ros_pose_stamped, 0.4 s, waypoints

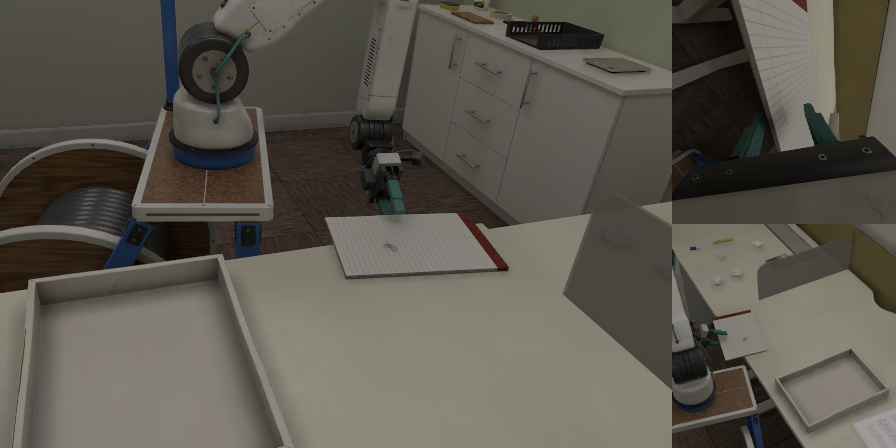R 591 -198 13, 9 -89 -44, 5 -44 90, 54. Camera 278 -1155 574, 17 84 -51, 99 -15 8
pose: {position: {x: 0.5908, y: -0.1984, z: 0.0126}, orientation: {x: 0.847, y: 0.044, z: 0.026, w: 0.529}}
gripper: {position: 0.0543}

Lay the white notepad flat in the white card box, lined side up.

pose: {position: {x: 0.5943, y: -0.2299, z: 0.0097}, orientation: {x: 0.840, y: 0.044, z: 0.026, w: 0.540}}
